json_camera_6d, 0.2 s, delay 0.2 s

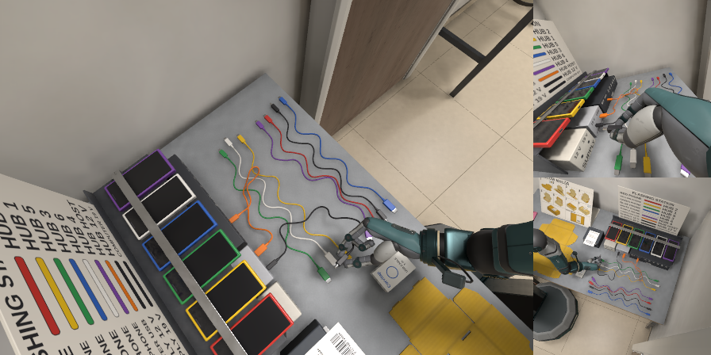R 158 158 558, -68 61 40, -49 -79 37, 1, tips 15 35 124, 16 57 126, 7 44 64. Base. Camera 719, -5 -31 -95
{"arm": {"position": [0.158, 0.158, 0.558], "rotation": [-0.540, -0.057, -0.840, -0.493, -0.787, 0.371], "gripper": 0.001, "thumb": [0.015, 0.035, 0.124], "index": [0.016, 0.057, 0.126], "middle": [0.007, 0.044, 0.064]}, "base": [0.000, 0.000, 0.000]}

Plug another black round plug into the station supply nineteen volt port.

{"arm": {"position": [0.117, 0.180, 0.582], "rotation": [-0.533, -0.044, -0.845, -0.520, -0.771, 0.368], "gripper": 0.000, "thumb": [0.015, 0.043, 0.122], "index": [0.017, 0.051, 0.124], "middle": [0.007, 0.044, 0.064]}, "base": [0.000, 0.000, 0.000]}
